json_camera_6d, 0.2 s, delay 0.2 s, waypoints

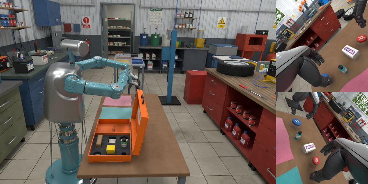R -42 11 1796, -3 94 33, 84 -15 52, 70, tips 15 4 124, 21 89 126, 4 89 125. L -37 -63 1998, -3 94 34, -100 -3 1, 52, tips 15 -13 124, 21 -80 125, 4 -81 125. Base. Camera 1580, 3 -94 -34
{"right": {"position": [-0.042, 0.011, 1.796], "rotation": [-0.542, -0.299, 0.785, 0.840, -0.155, 0.521], "gripper": 0.070, "thumb": [0.015, 0.004, 0.124], "index": [0.021, 0.089, 0.126], "middle": [0.004, 0.089, 0.125]}, "left": {"position": [-0.037, -0.063, 1.998], "rotation": [-0.020, 0.342, -0.940, -0.999, -0.035, 0.008], "gripper": 0.052, "thumb": [0.015, -0.013, 0.124], "index": [0.021, -0.080, 0.125], "middle": [0.004, -0.081, 0.125]}, "base": [0.000, 0.000, 0.000]}

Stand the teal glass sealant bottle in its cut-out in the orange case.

{"right": {"position": [0.028, 0.009, 1.808], "rotation": [-0.544, -0.299, 0.784, 0.839, -0.165, 0.519], "gripper": 0.069, "thumb": [0.015, 0.005, 0.124], "index": [0.021, 0.089, 0.126], "middle": [0.004, 0.089, 0.125]}, "left": {"position": [-0.021, -0.050, 1.964], "rotation": [0.032, 0.343, -0.939, -0.999, -0.017, -0.040], "gripper": 0.052, "thumb": [0.015, -0.013, 0.124], "index": [0.021, -0.080, 0.125], "middle": [0.004, -0.081, 0.125]}, "base": [0.000, -0.001, -0.001]}
